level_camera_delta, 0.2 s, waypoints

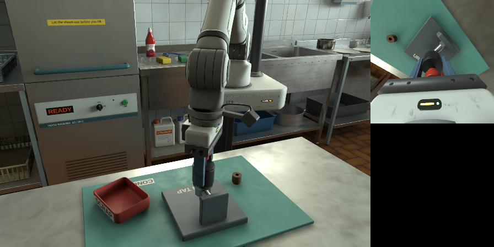R 41 333 492, -1 100 0, -35 0 -94, 46. Base. Camera 439, 0 40 91, 100 -1 0

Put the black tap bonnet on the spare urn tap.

R500500501501556499490
